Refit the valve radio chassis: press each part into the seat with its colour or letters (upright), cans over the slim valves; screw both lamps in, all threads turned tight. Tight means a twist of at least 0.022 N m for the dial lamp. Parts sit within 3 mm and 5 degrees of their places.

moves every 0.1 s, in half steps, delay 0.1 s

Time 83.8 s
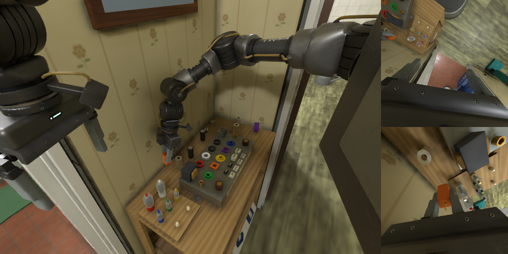C535 R469632384480596482561498420025e533536417 L449556299500600500471500404110e473479242

R604474508493484498500
R609490507493482498500e588488544
R610500509494482500500e586492539
R609512507494482500500e589500533
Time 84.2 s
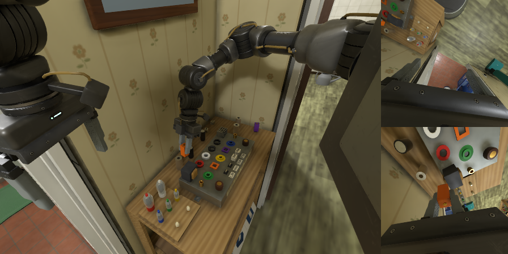C535 R489626386483596476570495428025e551532427 L449555299500600500471500404110e473479242

R603522507494482500500e582508526
R589538506494484500500
R575556505494486500500
R547560504494488500500
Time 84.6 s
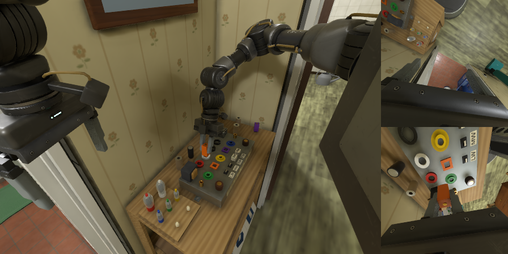C535 R511630387486595471578492438025e567533433 L449555299500600500471500404110e473479243

R525556501496490498500
R510542499499494499500
R504526499500496500500
R500512500
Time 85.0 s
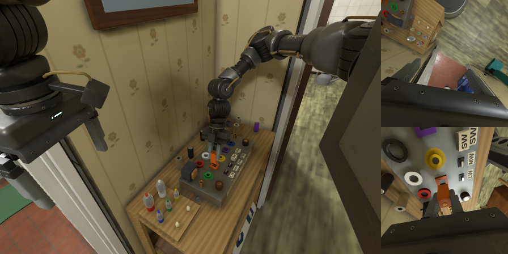C535 R518642388489594467582490444025e570539433 L449556300500600500471500404110e473479242

hold
hold
hold
R500506500
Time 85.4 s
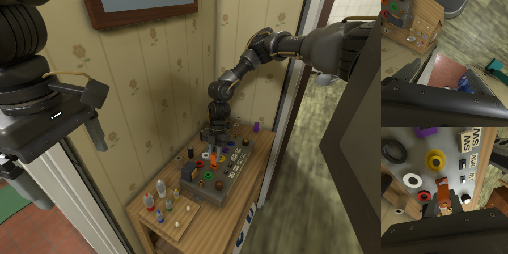C535 R518643388489594467583490445025e569539432 L449555299500600500471500404110e473479242

R501510499
R501510499
R499504499
R496502501
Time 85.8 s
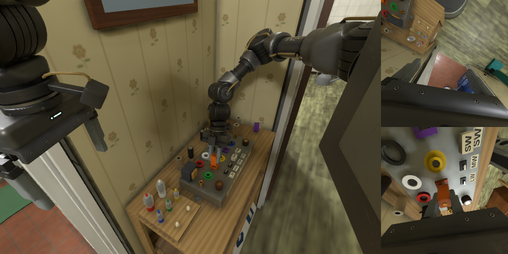C535 R518645388489594467583490445025e569540432 L449556299500600500471500404110e473479243

R494502505
R498502507
R504504507501500501500
R504504504508500503500
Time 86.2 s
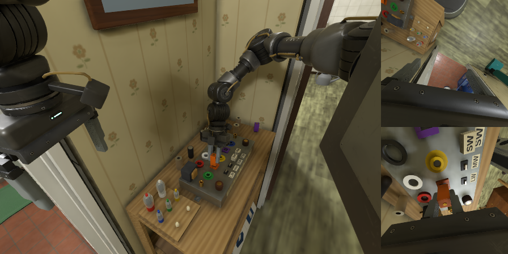C535 R517645388489594466583490445025e569540432 L449555299500600500471500404110e473479243

R501506501517500504500
R500504497521500503500
R499504496518500502500
R499504496511500503500
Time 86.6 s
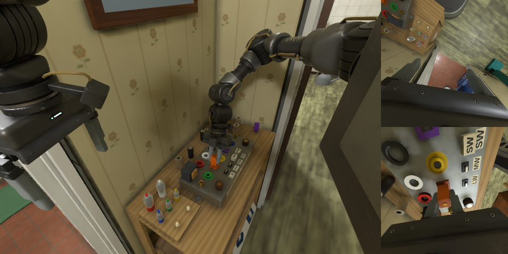C535 R518646388487596475583497444025e568541432 L449555299500600500471500404110e473479242

R500506497504500502500
hold
hold
hold
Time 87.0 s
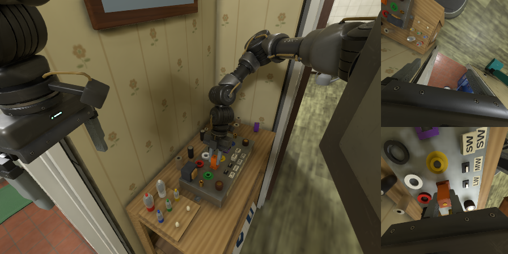C535 R518646388486597480583501444025e567541432 L449555299500600500471500404110e473479243

hold
R500510500
R500518500e492506497
R500528500e488508495
R500534500e489516494
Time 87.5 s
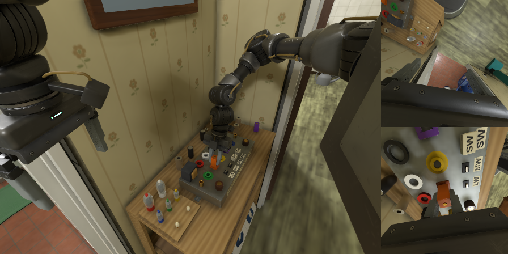C535 R518646387486597480583501444025e567541431 L449555299500600500471500404110e473479243

R500534500
hold
hold
hold
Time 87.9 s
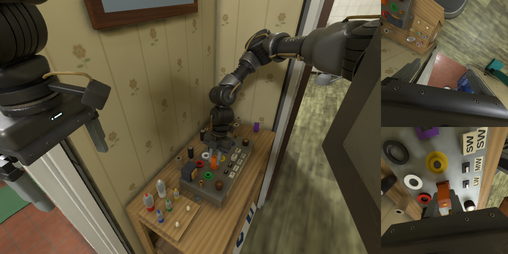C535 R518647387486597480583501444025e566541431 L450555299500600500471500404110e473479243

R500516500
R500500500
R500496500
hold
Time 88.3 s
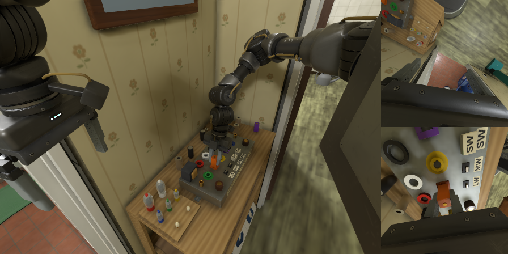C535 R518647387486597480583500444025e566541431 L449556299500600500471500404110e473479242

hold
hold
R499496499500500500510
R499498499500500500508
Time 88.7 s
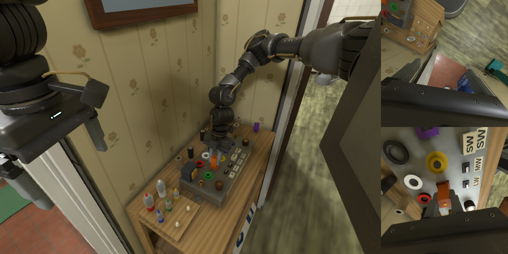C535 R518647387486597480583501444025e566541431 L449555299500600500471500404110e473479242

hold
hold
hold
hold
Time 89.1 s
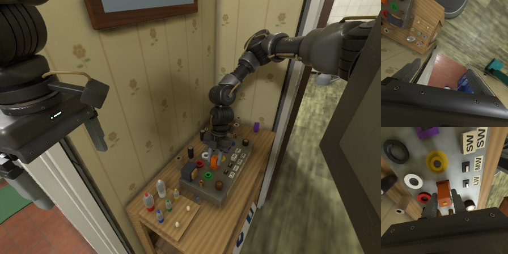C535 R518646387486597480583501444033e566541431 L449555299500600500471500404110e473479243

hold
hold
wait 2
R501474499
R503452503
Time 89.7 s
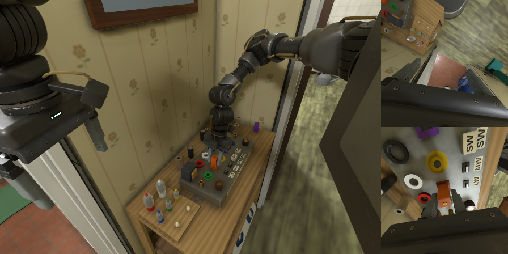C535 R518646387486597480583501444033e566541431 L449555299500600500471500404110e473479242

R511446512503506497500
R524458527506512495506
R544478549510522491500
R561494571513530488500
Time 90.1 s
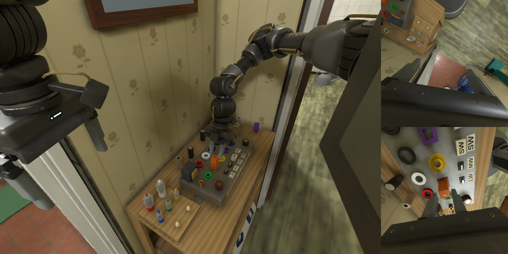C535 R520637390487598483580500441033e571536433 L449556299500600500471500404110e473479242

R574504582515536487500e555486507
R576508585514538485500
R578510583514538482500
R576510582512536481500
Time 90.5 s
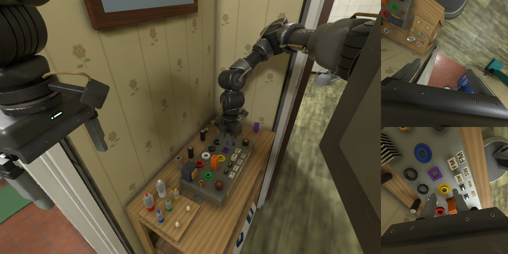C535 R532636404492599493566500425039e583533435 L449556299500600500471500404110e473479242

R576510582512536481500
R576510582511536479500
R579510582508536479500
R579510582508538479500
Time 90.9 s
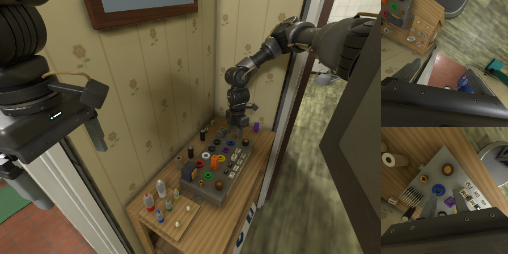C535 R548639421505600502544500410039e592532435 L449555299500600500471500404110e473479242

R579508579507538478500
R576508579505536479500e503500500
R576508579504536478500e494500500
R577508576503536479500e487504501
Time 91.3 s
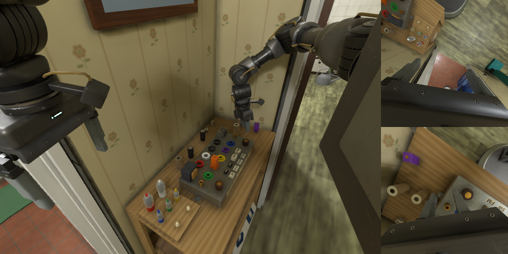C535 R567641441523597503515500401039e596532435 L449555299500600500471500404110e473479242

R577510574501536477500
R571510570500534479500
R559512560498528483500
R548512548498524486500
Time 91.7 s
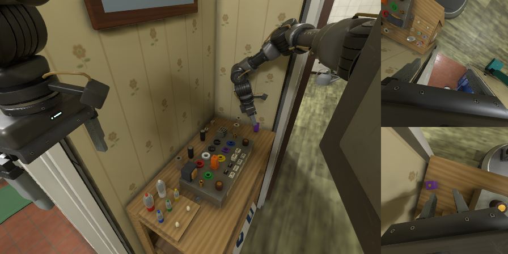C535 R582643456537593496489500401039e591535435 L449555299500600500471500404110e473479242

R531514531499516490500
R518512517500510494500
R508508506
hold
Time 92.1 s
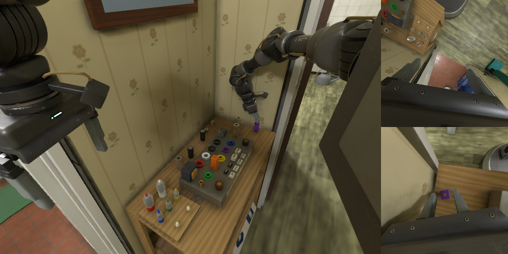C535 R590646464543589489476499403039e584540434 L449556300500600500471500404110e473479242

R500500500501500499500
hold
hold
R501524499500496500500
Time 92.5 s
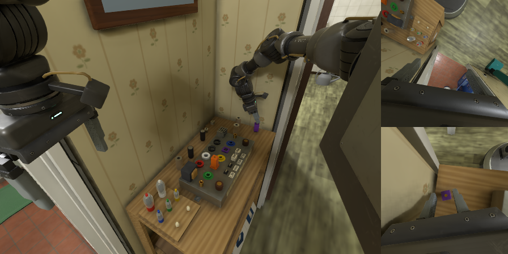C535 R590646464544589489476500403039e583541434 L449555299500600500471500404110e473479242

R503546497499492499500
R503556497
R500548500
R500534500
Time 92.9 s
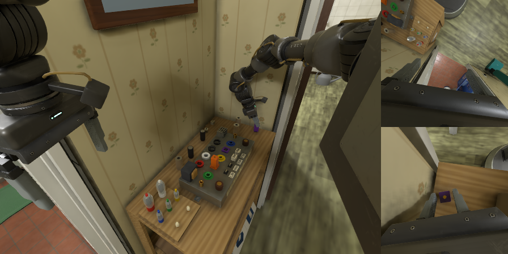C535 R590652464545589490479500402039e579547433 L449555299500600500471500404110e473479242

R499518501
hold
hold
hold
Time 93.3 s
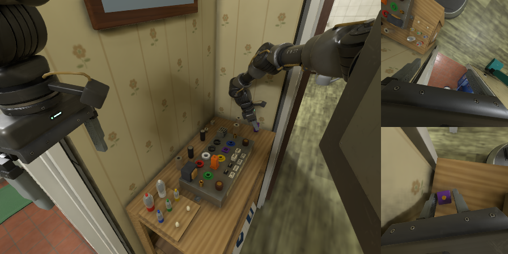C535 R590659464545589490479500402039e576552431 L449556300500600500471500404110e473479242

R500500500501500501461
hold
hold
hold
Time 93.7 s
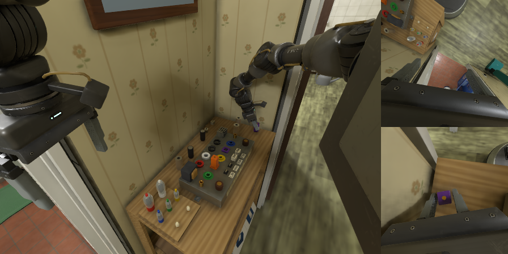C535 R590659464544589491479500402031e577551431 L449556299500600500471500404110e473479242

hold
hold
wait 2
R499482499500494500500
R496462496499488499500
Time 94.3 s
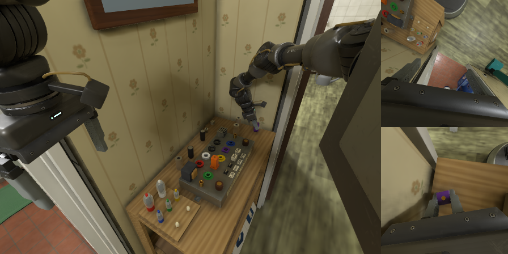C535 R590659464544589491479500402025e577551431 L449556299500600500471500404110e473479243

R482442483499478501500
R466432468499468501500
R450436453497462500500
R438450443497460500500
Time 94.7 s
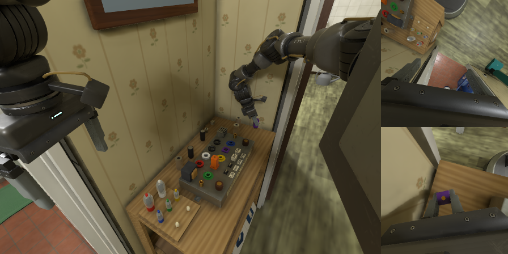C535 R587648461545589497494500400025e584540434 L449556300500600500471500404110e473479243

R428464435496458501500
R424474434496458501500
R423480429494458500500
R423484429494460500500
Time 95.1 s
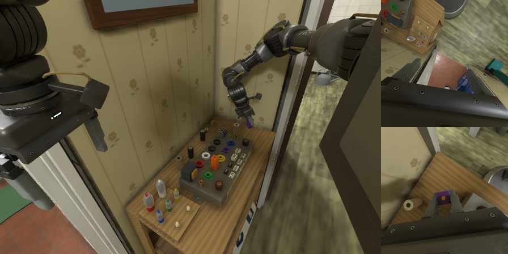C535 R575640450543590507521498402025e584535435 L449555299500600500471500404110e473479243

R424484431494460500500
R423484429494458503500e433492491
R422484428494458503500e420486486
R424488431493460501500e416486481
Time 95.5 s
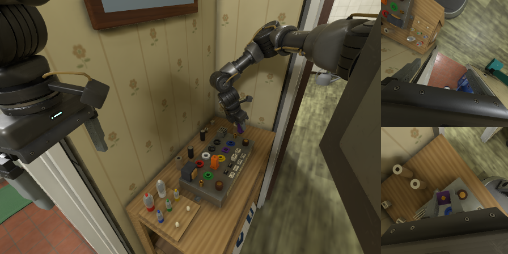C535 R557636433539591518552495415025e573534434 L449555299500600500471500404110e473479243

R426498432493460501500
R430510437493462501500
R446524449493468501500
R465534467494476500500
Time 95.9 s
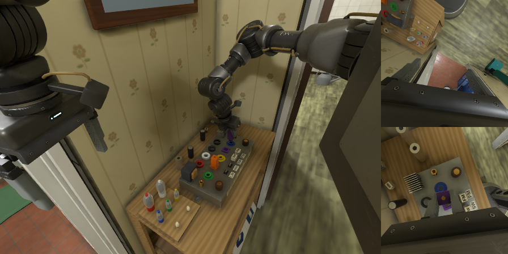C535 R541636419532592524575492434025e556533429 L449556299500600500471500404110e473479243

R482534483496484501500
R493526495499492501500
R500514500499496501500
hold
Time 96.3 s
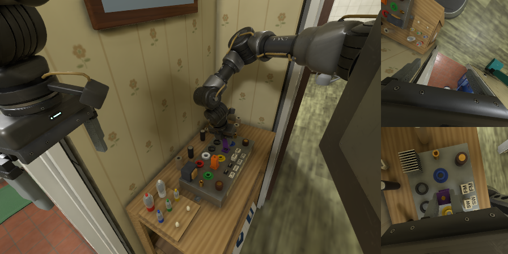C535 R536642415528592525582490444025e550538426 L449556299500600500471500404110e473479243

hold
hold
R499506499
R499512499501502501500
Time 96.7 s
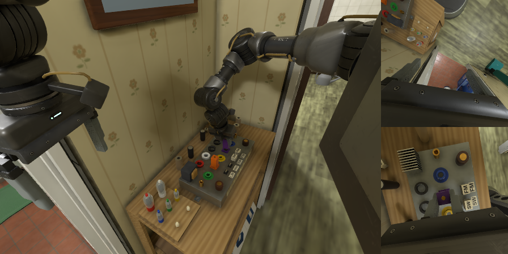C535 R536643415528593525583490445025e550538426 L449556299500600500471500404110e473479243

R500510500
R499506501
R497502503
R496502504
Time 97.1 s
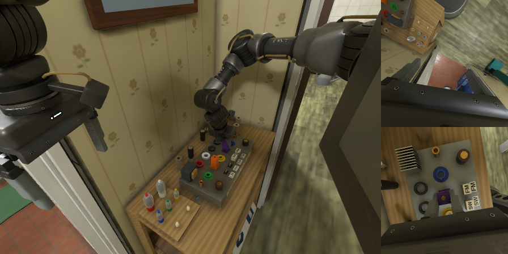C535 R536644415528593525582490444025e550539426 L449555299500600500471500404110e473479242

R498504507
R502504509
R504504507508500500500
R503504503517500504500
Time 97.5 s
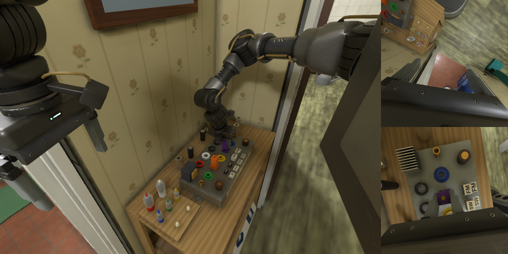C535 R536645415528593525582490444025e550539426 L449555299500600500471500404110e473479242

R502504496521500503500
R500504494520500504500
R499506496
R499504499504500502500
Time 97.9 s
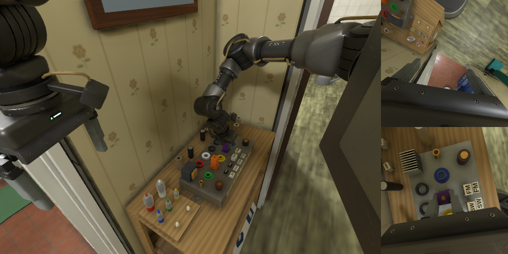C535 R536646414526589537583500444025e545542423 L449556299500600500471500404110e473479242

R499502499
hold
hold
hold
R499510499
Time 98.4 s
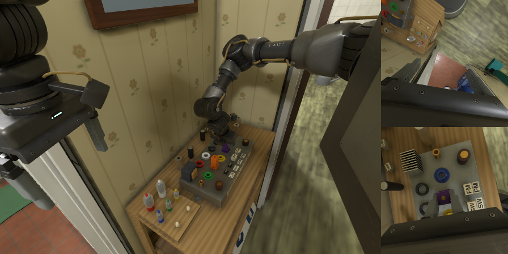C535 R536646414526589538582500443025e544542422 L449555299500600500471500404110e473479243

R500520500
R500528500
R500534500
R499534499e490512492
